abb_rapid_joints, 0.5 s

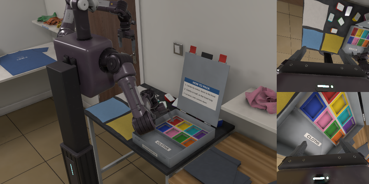R joints -19 42 -31 124 19 -87 -18, 334 -260 133, 22 -32 -92, 66 -65 38, 110. L joints 139 28 -128 99 -72 40 153, 491 160 478, 0 0 -100, 0 -100 0, 110. Torso joints 901. Base. Camera -778 -1190 1137, 62 62 -48, 68 -73 -6
T_ROB_R: MoveAbsJ [-19.5,41.7,-30.9,123.5,18.6,-86.8,-17.7], vmax, fine, tool0;
T_ROB_R: g_MoveTo 110.0;
T_ROB_L: MoveAbsJ [138.8,27.5,-127.8,99.1,-72.5,39.6,153.3], vmax, fine, tool0;
T_ROB_L: g_MoveTo 110.0;
Set_torso [900.7];
Set_base [0.0,0.0,0.0];

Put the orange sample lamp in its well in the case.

T_ROB_R: MoveAbsJ [-13.4,27.1,-35.8,119.4,26.2,-95.7,-46.5], vmax, fine, tool0;
T_ROB_L: MoveAbsJ [139.0,27.5,-127.7,99.1,-72.6,39.8,153.2], vmax, fine, tool0;
Set_torso [899.4];
